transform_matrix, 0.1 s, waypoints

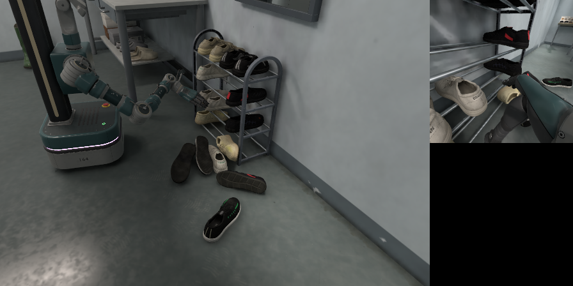R 678 -8 264, 56 16 -81, 53 -82 20, 96, tips 15 -20 118, 21 110 122, 4 114 120, -13 115 117, -28 112 97. Base. Camera 362 -1561 1057, 21 80 -57, 97 -25 2
matrix: 0.635 0.533 0.559 0.678 0.548 -0.821 0.161 -0.008 0.545 0.204 -0.813 0.264; gripper: 0.096; thumb: 0.015 -0.020 0.118; index: 0.021 0.110 0.122; middle: 0.004 0.114 0.120; ring: -0.013 0.115 0.117; little: -0.028 0.112 0.097
base: 0.000 0.000 0.000

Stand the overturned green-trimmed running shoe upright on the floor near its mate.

matrix: 0.594 0.727 0.344 0.674 0.765 -0.643 0.035 -0.040 0.247 0.243 -0.938 0.245; index: 0.021 0.113 0.120
